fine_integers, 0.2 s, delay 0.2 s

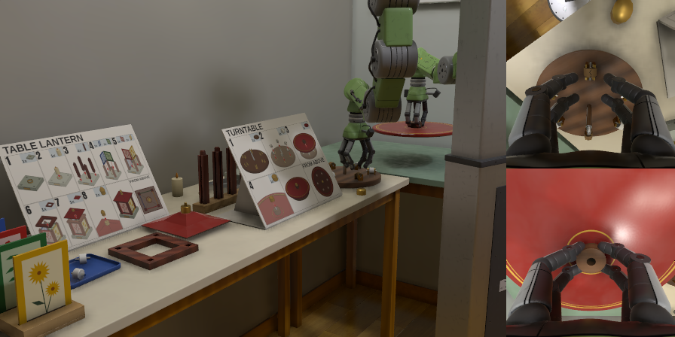R 535 -409 166, 0 0 -100, -36 93 0, 17, tips 20 -15 145, 18 18 145, -18 20 145, -18 -18 145. L 421 6 76, 0 0 -100, 17 99 0, 36, tips 19 26 147, 18 -26 147, -18 -26 147, -18 26 147. Base. Camera -1042 1330 514, 83 -51 -22, -53 -85 -2
53524,-40897,16633,5740,-30885,71,1681,1959,-1475,14495,1842,1806,14510,-1842,1952,14533,-1842,-1794,14523,42136,609,7559,-2689,-31300,-19,3587,1891,2590,14695,1842,-2598,14657,-1842,-2572,14653,-1842,2585,14660,0,0,0

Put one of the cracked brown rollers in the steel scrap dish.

53503,-40868,16884,5740,-30890,85,166,1674,1534,12785,2342,-2594,11610,-1342,-2548,11433,-1342,2606,11523,42203,507,4580,-2696,-31306,-4,3613,1889,2588,14699,1842,-2631,14665,-1842,-2556,14668,-1842,2554,14642,-4,-5,-3
